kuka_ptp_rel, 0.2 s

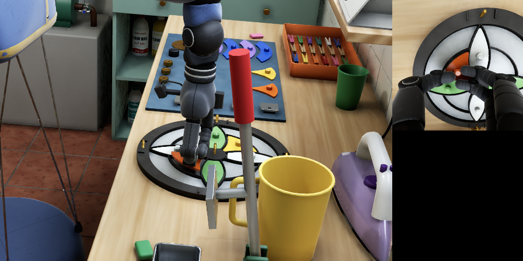R joints 116 59 -125 109 -74 8 47, 693 -450 867, 0 0 -100, 0 100 0, 4, tips 0 -16 159, 15 15 161, -15 6 158. Torso joints 613. Base. Camera 869 -1579 1522, -14 88 -46, 98 19 7

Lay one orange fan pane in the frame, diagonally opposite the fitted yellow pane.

PTP_REL {A1 -0.45, A2 -0.01, A3 -0.02, A4 -0.27, A5 0.29, A6 -0.22, A7 0.04}
GRIP(0.0)
